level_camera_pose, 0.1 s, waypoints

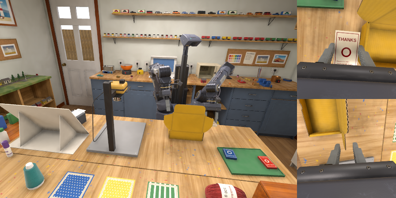R 132 409 829, 16 96 -22, -10 -21 -97, 30. L 432 517 871, -3 92 -40, -100 0 9, 57. Base. Camera 627, 1 39 92, 100 -3 0
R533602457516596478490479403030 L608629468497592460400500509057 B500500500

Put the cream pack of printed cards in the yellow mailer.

R533602457515596478489480403030 L593629468496592460400500510047
